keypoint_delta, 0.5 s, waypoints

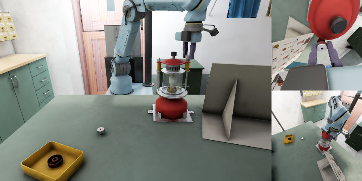R 210 144 682, -1 100 -1, -46 0 89, 25. Base. Camera 405, -1 39 92, 100 3 0

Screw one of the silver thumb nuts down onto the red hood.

R486501501461500510543500491 B500500500
